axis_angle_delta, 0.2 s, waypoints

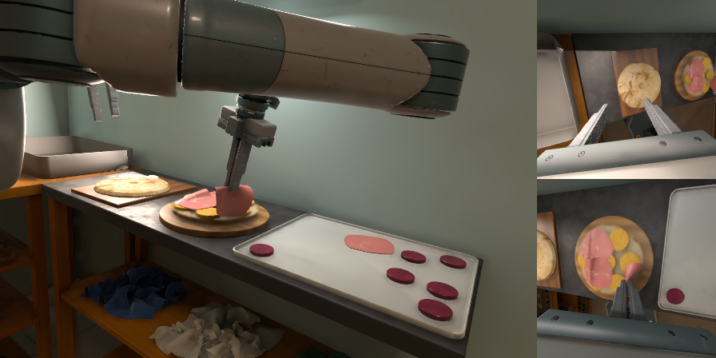R 514 -233 114, 8 23 -97, -33 -91 -24, 4. L 684 292 225, -6 -26 -96, -21 -94 27, 80. Base. Camera -198 -564 307, 92 32 -22, 34 -94 8

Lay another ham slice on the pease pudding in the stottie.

right position: 0.6 1.5 -0.9; rotation: 0.95 -0.32 0.00 8.3; gripper: 0.5
left position: 0.0 0.0 0.0
base: 0.0 0.0 0.0
